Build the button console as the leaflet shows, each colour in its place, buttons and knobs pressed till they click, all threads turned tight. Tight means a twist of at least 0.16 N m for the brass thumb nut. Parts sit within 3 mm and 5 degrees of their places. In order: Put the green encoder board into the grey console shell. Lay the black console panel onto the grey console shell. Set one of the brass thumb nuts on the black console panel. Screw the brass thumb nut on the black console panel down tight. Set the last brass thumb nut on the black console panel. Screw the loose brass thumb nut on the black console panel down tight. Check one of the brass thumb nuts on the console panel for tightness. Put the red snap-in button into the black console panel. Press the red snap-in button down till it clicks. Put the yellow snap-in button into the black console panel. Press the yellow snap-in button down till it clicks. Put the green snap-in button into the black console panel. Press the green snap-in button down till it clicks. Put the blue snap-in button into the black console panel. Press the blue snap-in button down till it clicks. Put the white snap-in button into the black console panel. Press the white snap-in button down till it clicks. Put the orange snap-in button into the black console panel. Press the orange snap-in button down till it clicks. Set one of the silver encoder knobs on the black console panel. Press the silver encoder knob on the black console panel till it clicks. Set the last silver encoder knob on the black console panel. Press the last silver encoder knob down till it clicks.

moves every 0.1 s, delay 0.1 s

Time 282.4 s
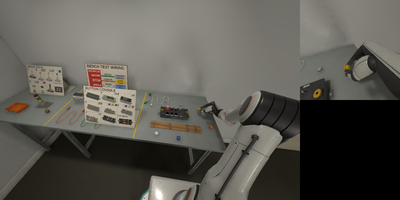C542 R607668409453574548568496573009t521544676i522583678m509564589r486561579l469560572e573551293 E508541

R500513500
R498509500
R498506500
R499503500
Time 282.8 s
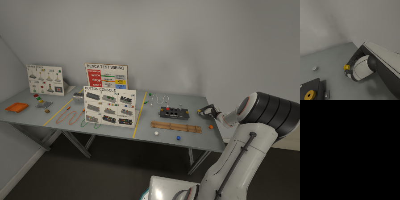C542 R609674409454574549570496572009t521544676i522583678m509564589r486561579l469560572e576554296 E508541

R500502499
R499502499
hold
hold
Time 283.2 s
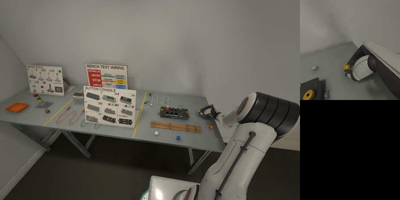C542 R609675410454574549570496571009t522544676i522583678m509564589r486561579l469560572e576555297 E508541

Rt500507498i501494498
Rt500499500i500499500
R499500499i500501500
Rt500498500i500501500
R498499499t500498500i500502500
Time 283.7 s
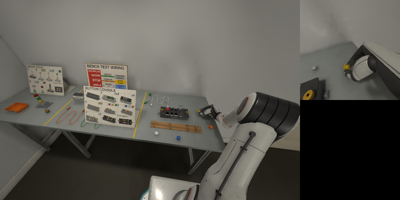C542 R609675409454574549570496571011t523543676i522585678m509564589r486561579l469560572e576555297 E508541

R498498500t499497500i499502500
R499497500t499490500i499512499m500498506r500498505l501498505
R500496499t499487500i499513499m500499506l500498504
R500494499t499493500m500498511r500497509l501497508
